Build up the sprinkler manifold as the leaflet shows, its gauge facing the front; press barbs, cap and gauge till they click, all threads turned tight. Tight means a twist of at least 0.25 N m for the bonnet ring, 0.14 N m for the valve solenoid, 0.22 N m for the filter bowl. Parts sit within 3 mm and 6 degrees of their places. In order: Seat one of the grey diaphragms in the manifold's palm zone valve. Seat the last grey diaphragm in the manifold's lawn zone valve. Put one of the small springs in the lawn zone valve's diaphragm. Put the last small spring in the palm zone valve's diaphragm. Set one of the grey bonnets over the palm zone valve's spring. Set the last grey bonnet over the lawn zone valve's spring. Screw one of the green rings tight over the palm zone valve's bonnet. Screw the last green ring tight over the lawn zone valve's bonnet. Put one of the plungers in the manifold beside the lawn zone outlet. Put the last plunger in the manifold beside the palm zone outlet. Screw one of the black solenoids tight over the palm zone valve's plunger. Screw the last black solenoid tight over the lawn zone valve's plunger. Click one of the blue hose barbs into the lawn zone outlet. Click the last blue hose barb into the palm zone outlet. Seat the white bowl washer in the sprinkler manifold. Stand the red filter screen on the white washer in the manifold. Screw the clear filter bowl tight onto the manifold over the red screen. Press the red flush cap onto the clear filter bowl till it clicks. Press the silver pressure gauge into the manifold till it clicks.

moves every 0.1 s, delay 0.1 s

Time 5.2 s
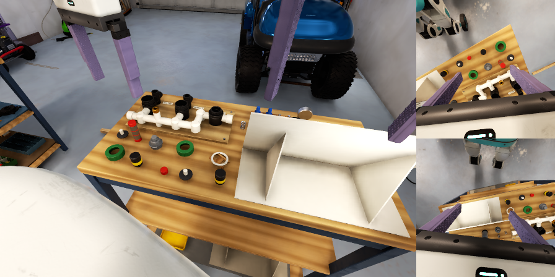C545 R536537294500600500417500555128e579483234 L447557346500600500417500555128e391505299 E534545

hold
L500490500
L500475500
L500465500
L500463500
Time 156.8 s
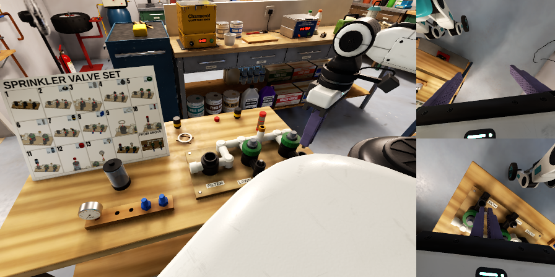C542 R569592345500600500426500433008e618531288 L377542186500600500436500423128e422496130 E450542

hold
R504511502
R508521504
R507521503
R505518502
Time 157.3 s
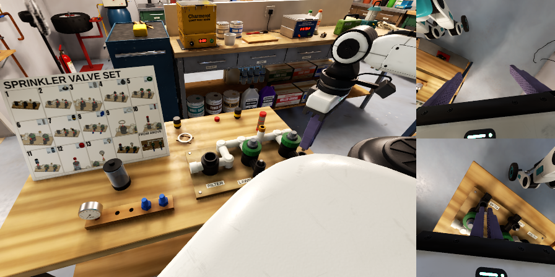C542 R571597346500600500426499433008e618531288 L377542186500600500436500423128e422496130 E450542

R502517501
R501515500
R500509500
R500503500
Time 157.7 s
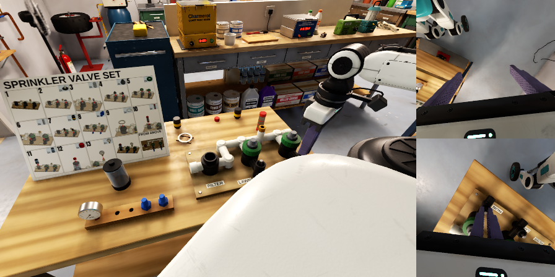C542 R572605346500600500426500433008e618531287 L377542186500600500436500423128e422496130 E450542

hold
hold
R500500500500500500539
hold
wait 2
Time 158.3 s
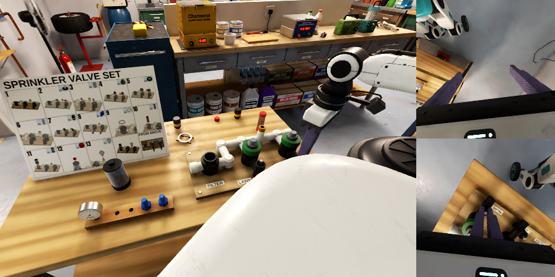C542 R572606346500600500426500433010e618531287 L377542186500600500436500423128e422496130 E450542

hold
hold
hold
hold
R500491500
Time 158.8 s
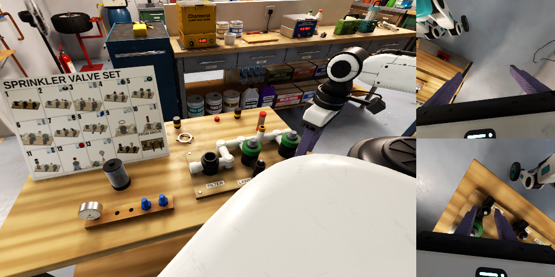C542 R572606346500600500426500433047e618531287 L377542186500600500436500423128e422496130 E450542

R500477500e500500499
R498465503500499500500e499501504
R495458508500496500500e497499512
R491462515500492500500e495498520
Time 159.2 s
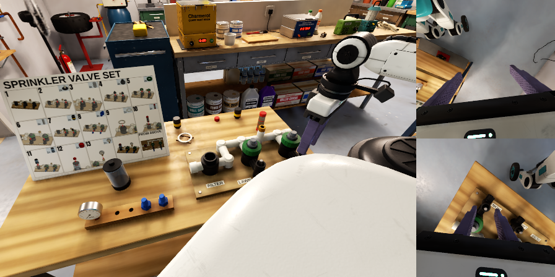C542 R571594347500600500427500432047e618531289 L377542186500600500436500423128e422496130 E450542

R487473522500488500500
R481487531500484500500
R476501540500480499500
R474510545500478499500
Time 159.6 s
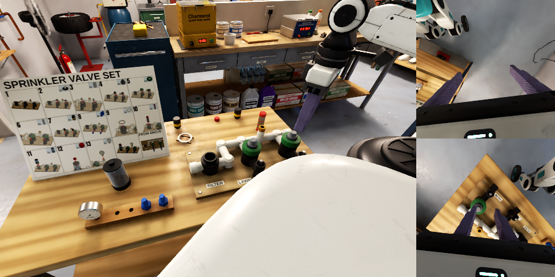C542 R566584356499600500439500420047e614530300 L377542186500600500436500423128e422496130 E450542

R474514546500478500500
R474517546501478500500
R474518546501478500500
R475518546501478500500
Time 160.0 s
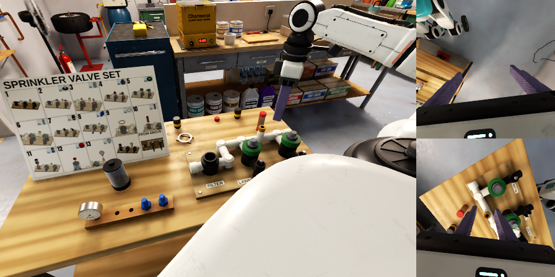C542 R553590379500600499473499404047e598535324 L377542186500600500436500423128e422496130 E450542

R475519546502478500500
R475518546502478500500
R476517547502478500500
R477516546502479500500
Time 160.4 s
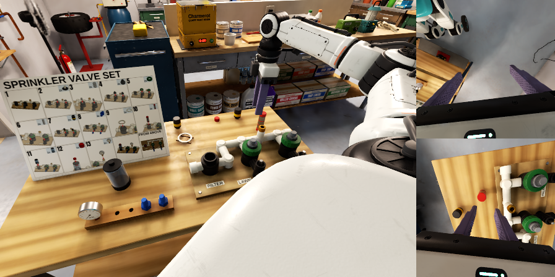C542 R543597396499600499502499400047e585540335 L377542186500600500436500423128e422496130 E450542

R478515544502481499500e447506523
R482513536502484499500
R488510526502487500500
R494508515502492500500
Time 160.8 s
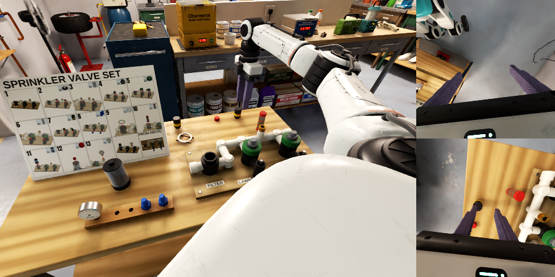C542 R533604414499600498531499405047e562543345 L377542186500600500436500423128e422496130 E450542

R498504508502497499500
hold
hold
R501500500
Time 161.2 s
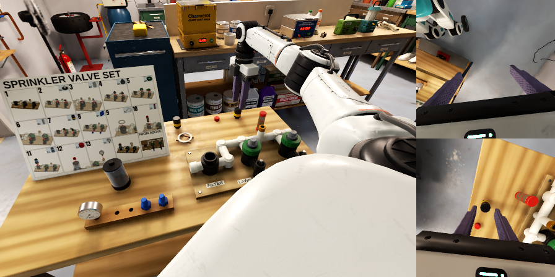C542 R531606418500600500538500407047e555543347 L377542186500600500436500423128e422496130 E450542

hold
hold
R501510501
R501521501
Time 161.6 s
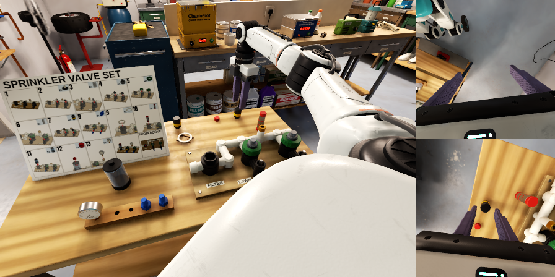C542 R531606418500600500538500407047e556544347 L377542186500600500436500423128e422496130 E450542

R500524501
R500521500
R500512500
hold
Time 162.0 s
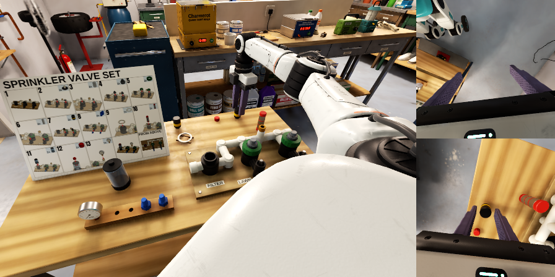C542 R532615418500600500538500407047e555547346 L377542186500600500436500423128e422496130 E450542

R500500500
hold
R500500500500500500460
R500500500500500500460
R500500500500500500460
